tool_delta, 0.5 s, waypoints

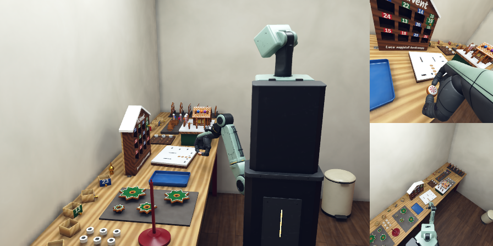R 73 668 1674, -20 97 -12, -50 0 87, 16, tips 23 32 128, 23 81 131, 8 53 82, -13 50 73. Base. Camera 1611, -1 28 96, 100 2 0

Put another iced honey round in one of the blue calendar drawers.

R622503529502501489485t500503499i501497498m500500499r500499499 B500500500
